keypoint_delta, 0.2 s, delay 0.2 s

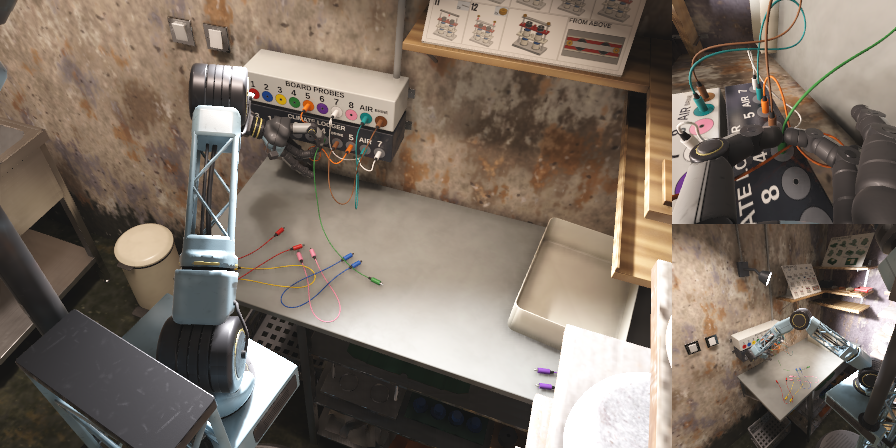R -61 999 1289, 93 37 0, -37 92 15, 0, tips 0 -14 158, 30 96 175, 0 9 161, -30 105 172. Base. Camera 1239, -1 72 70, 100 2 0

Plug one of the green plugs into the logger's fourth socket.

R500500501511474496490527505t500486501i500527482m500517499r500519485
